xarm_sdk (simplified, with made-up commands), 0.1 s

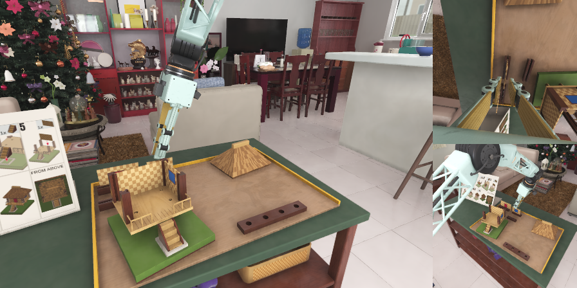R 487 -877 114, 31 15 -94, -43 90 0, 23. Base. Camera 302 -157 435, 0 -92 -39, -100 0 -1
arm.set_servo_cartesian([486.9, -876.6, 113.5, 179.9, 19.8, -154.7])
arm.set_gripper_position(112)
base.move(0.0, 0.0, 0.0)

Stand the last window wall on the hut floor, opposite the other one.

arm.set_servo_cartesian([486.9, -876.6, 96.5, 179.9, 19.8, -154.7])
base.move(-0.1, 0.0, 0.0)
